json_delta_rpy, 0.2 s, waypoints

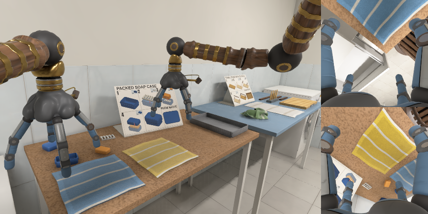R 633 -243 1031, 0 0 -100, 0 100 0, 195, tips 0 -110 179, 109 0 179, 0 109 179, -109 0 179. L 527 262 1007, 0 0 -100, 0 -100 0, 195, tips 0 110 179, 110 0 179, 0 -110 179, -110 0 179. Base. Camera -46 331 1292, 77 -57 -27, -59 -81 4

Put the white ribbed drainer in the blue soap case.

{"right": {"position": {"x": -0.9, "y": 0.4, "z": 0.4}, "rotation": {"roll": 0.1, "pitch": -0.1, "yaw": 0.0}}, "left": {"position": {"x": -0.8, "y": 0.5, "z": 0.3}, "rotation": {"roll": 0.1, "pitch": -0.1, "yaw": 0.0}}, "base": {"forward": 39.5, "left": -24.1, "turn_left": -3.3}}
